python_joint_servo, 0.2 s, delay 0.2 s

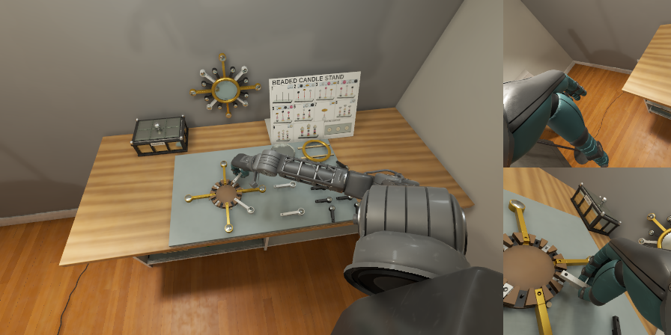R joints -28 42 14 103 23 -38 23, 429 -532 57, 13 -11 -99, 96 -25 16, 6, tips 15 35 124, 24 56 125, 6 56 125, -10 43 56. L joints 77 37 -58 111 53 -100 60, 548 119 442, 0 0 -100, -100 0 0, 96, tips 15 12 123, 21 -106 124, 4 -106 125, -13 -107 122. Torso joints 540. Base. Head -68 54. Camera 188 -68 815, 22 -55 -81, -93 -38 0
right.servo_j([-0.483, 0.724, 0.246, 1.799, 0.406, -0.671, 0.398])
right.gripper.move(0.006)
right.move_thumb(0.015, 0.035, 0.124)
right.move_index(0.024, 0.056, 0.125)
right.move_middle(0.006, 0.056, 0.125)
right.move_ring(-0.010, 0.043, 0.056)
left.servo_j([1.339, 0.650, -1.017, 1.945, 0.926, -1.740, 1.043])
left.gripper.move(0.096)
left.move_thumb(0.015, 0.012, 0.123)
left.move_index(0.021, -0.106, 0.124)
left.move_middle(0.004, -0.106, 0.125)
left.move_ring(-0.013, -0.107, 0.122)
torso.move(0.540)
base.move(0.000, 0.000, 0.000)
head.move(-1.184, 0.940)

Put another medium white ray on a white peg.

right.servo_j([-0.465, 0.717, 0.229, 1.778, 0.395, -0.658, 0.394])
right.gripper.move(0.000)
right.move_thumb(0.016, 0.045, 0.121)
right.move_index(0.023, 0.052, 0.124)
right.move_middle(0.006, 0.052, 0.124)
